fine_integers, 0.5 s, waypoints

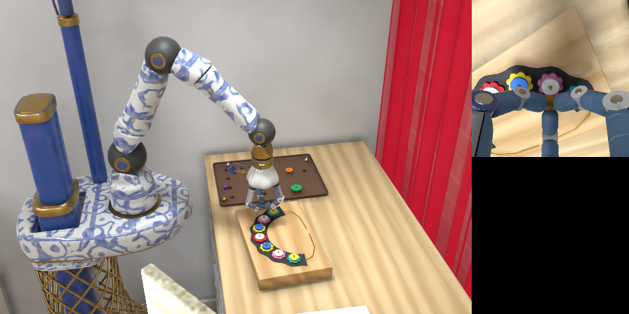R 439 -116 934, 1 0 -100, 82 57 1, 8, tips 0 -12 132, 11 6 132, -10 6 132. Base. Camera 245 -1366 1871, 8 85 -52, 99 -12 -4
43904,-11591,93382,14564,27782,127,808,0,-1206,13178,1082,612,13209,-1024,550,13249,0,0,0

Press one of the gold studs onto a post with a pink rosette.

43983,-11479,91164,14566,27772,88,0,0,-846,12969,468,295,12801,-395,206,12837,5,0,0
